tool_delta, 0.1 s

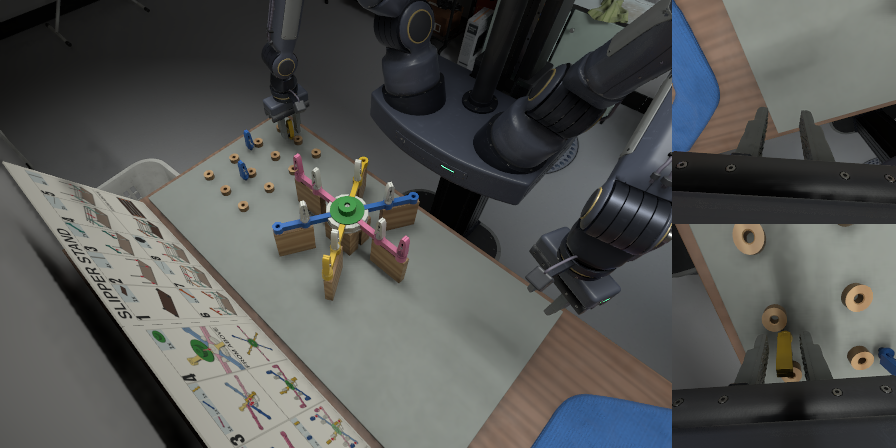R -141 775 843, 0 100 0, -81 0 -58, 32. L 327 607 266, 0 100 0, -37 0 93, 32. Base. Camera 817, -2 83 56, 100 2 0

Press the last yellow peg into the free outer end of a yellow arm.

R500500500500500500500 L500500500 B500500500
